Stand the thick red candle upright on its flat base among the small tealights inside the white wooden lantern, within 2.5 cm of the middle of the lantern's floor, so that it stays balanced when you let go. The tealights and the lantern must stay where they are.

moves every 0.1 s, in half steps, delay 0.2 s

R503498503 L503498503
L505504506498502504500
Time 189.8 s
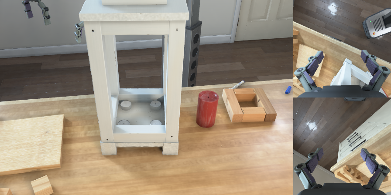C537 R387625545500600500578500438106e435596605 L450625501472594518585515550106e516603547

L509516510495508507500
L523538517489518515500
L543560523483528526500
L570572526479534533500
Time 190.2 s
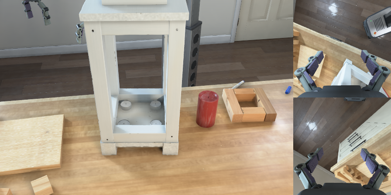C537 R387625545500600500578500438106e435596605 L451628503469594517587520546106e518607549

L595570524476540533500
L612560519473544530500
L622550516472546523500
L627540514474548519500
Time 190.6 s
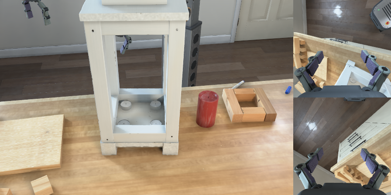C537 R387625545500600500578500438106e435596605 L468641507453588511588545516106e538624558

L628532513475552514500
L633526512478556512500
L634520510478558509500
L634514508480560508500
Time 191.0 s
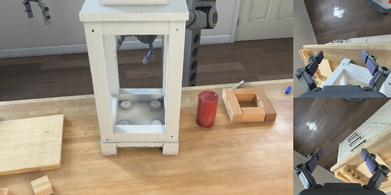C537 R387625545500600500578500438106e435596605 L488647509449585512584552485106e568628558

L636508503483560508500
L632498490483560508500
L629488475483560508500
L618476452480554510500
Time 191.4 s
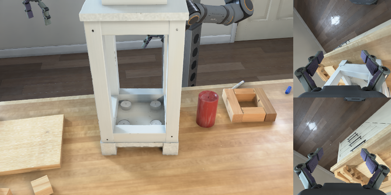C537 R388625545500600500578500438106e435596605 L514649509451585521567552446106e601612551

L604466430477548513500
L589460411474540516500
L577456400471534518500
L571460397468530521500
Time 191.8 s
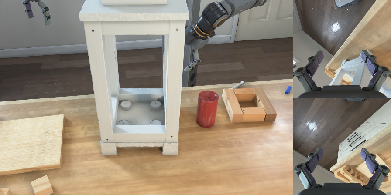C537 R388625545500600500578500438106e435596605 L532644496451584523543546423106e615584543

L570464396466526523500
L574472397463524525500
L580480400462522527500
L585498406460520531500
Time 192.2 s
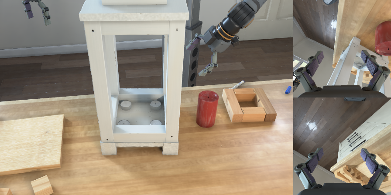C537 R388625545500600500578500438106e435596605 L545638477442580515523534409106e615577540

L589516413457518533500
L584536429458516531500
L576550447461512525500
L555550469469506520500
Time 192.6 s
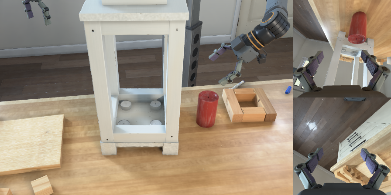C537 R388625545500600500578500438106e435596605 L559640462430571505509515402106e611585540

L536542486478502512500
L517526498488500505500
L507512502493500501500
hold
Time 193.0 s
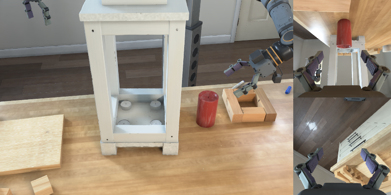C537 R388625545500600500578500438106e435596605 L567648457423564497505501400106e607592539

hold
hold
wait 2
L500496508
L499494511
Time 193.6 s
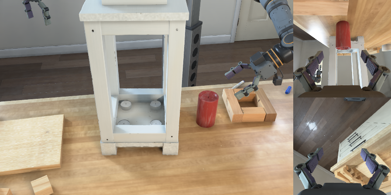C537 R388625545500600500578500438106e435596605 L567648457423564496505500400106e607592539

hold
hold
hold
hold
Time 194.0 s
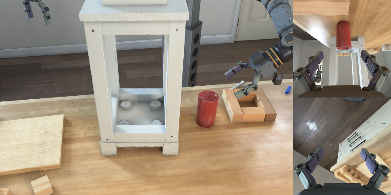C537 R388625545500600500578500438106e435596605 L567648458423564496505500400106e608591540

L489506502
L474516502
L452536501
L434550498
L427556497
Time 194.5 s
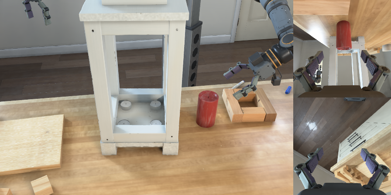C537 R388625545500600500578500438106e435596605 L564651458423564496505500400106e605594539

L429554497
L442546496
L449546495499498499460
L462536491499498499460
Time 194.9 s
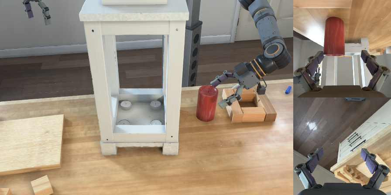C537 R388625546500600500578500438106e435596605 L553658457423564497504501400106e595602537

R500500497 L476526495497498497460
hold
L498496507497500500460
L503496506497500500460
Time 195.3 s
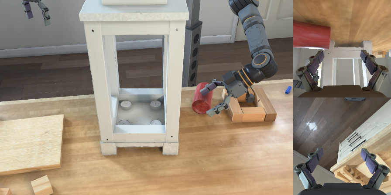C537 R387625544500600500578500438106e435596605 L546665455423564497505501400096e591604536

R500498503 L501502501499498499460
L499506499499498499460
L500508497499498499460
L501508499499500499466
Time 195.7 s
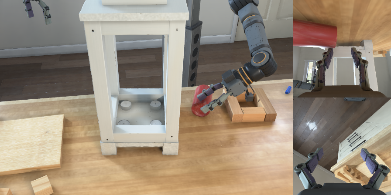C537 R388625546500600500578500438106e435596605 L546664456423564497505501400034e590604536

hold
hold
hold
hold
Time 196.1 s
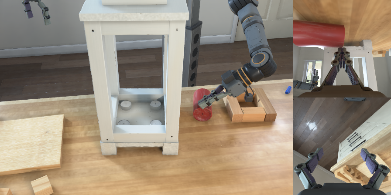C537 R387625545500600500578500438106e435596605 L546664456423563496505500400000e590604536

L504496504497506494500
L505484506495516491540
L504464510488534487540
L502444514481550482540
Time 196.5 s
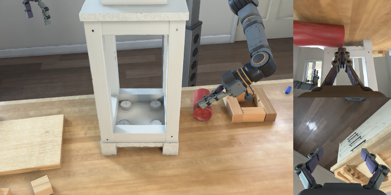C537 R387625545500600500578500438106e435596605 L546664456424565497503499400000e590604536

L500440521476562476540
L500448524472570472540
L502466523472572472540
L503482519473574470540
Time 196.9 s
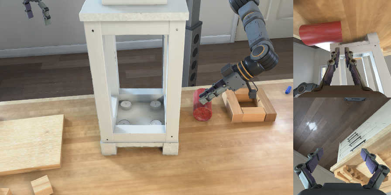C537 R388625545500600500578500438106e435596605 L547656458433574511473489404030e588600532

L504494516473574470540
L502500511474574472540
L501500507476572471527
L501498504476572471500
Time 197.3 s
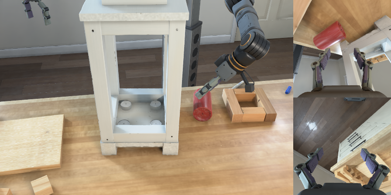C537 R388625545500600500578500438106e435596605 L547654460458588523427483433092e581600528

L500494500477572469500
L497496497479572471500
L496502498483568472500
L494510503486560475500
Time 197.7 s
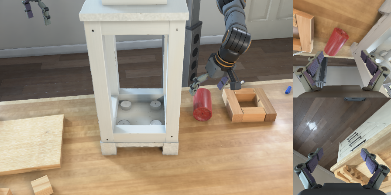C537 R388625545500600500578500438106e435596605 L548654460482596523406490468106e573600527

L494514505491544481500
L494512508494530487500
L497508508
L500502506497506497500
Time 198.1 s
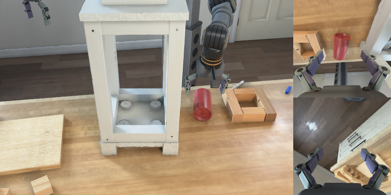C537 R387625545500600500578500438106e435596605 L546656459504598518400503503106e567603528

hold
hold
L498498504500500500500
hold
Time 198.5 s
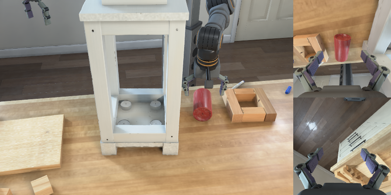C537 R388625545500600500578500438106e435596605 L546657460505598517400504506106e567604529

hold
L501508507
L504522510
L505544514500502500500
L505562517
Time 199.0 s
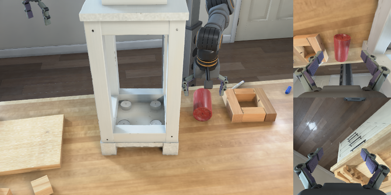C537 R388625545500600500578500438106e435596605 L546658460505598517400504506106e567605529

L503570519
L503566519
L504556516
L504544513499502501460
